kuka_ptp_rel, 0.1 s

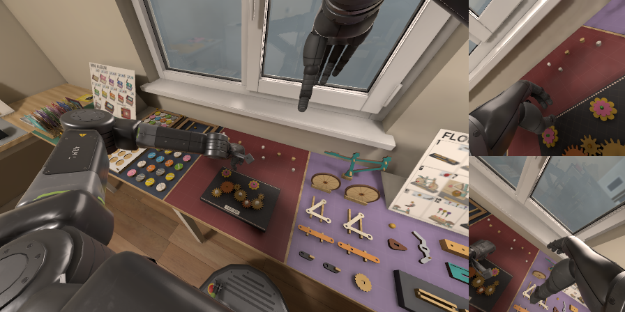R joints 116 9 -65 93 75 -113 77, 437 29 432, 0 0 -100, 100 0 0, 96, tips 15 -12 123, 21 106 124, 4 106 125, -13 107 122, -28 104 102. L joints 90 54 -106 115 41 -59 75, 490 206 56, 0 0 -100, -100 6 0, 20, tips 15 -30 124, 24 -65 126, 7 -64 125, -10 -40 66, -21 -39 59. Torso joints 249. Camera 107 35 575, 61 29 -74, 40 -92 -3

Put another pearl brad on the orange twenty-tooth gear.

L: PTP_REL {A1 -0.30, A2 -0.54, A3 0.14, A4 -3.45, A5 1.35, A6 2.26, A7 -2.65}
L: GRIP(20.1)
